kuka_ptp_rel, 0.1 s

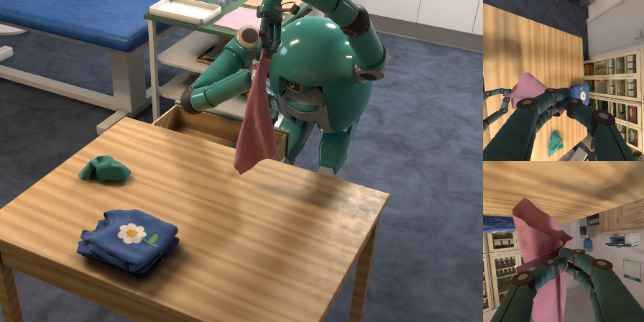R joints 91 36 -37 126 -164 79 141, 586 53 946, 83 50 -23, -51 86 2, 0, tips 0 -5 146, 12 3 147, -12 5 148. L joints 169 36 -86 50 -96 104 40, 630 66 1204, 63 23 -74, 78 -12 62, 0, tips 0 2 144, 12 2 145, -12 -7 148. Torso joints 272. Base. Camera 2229 759 1978, -76 -36 -55, -44 90 2

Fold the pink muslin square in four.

R: GRIP(0.4)
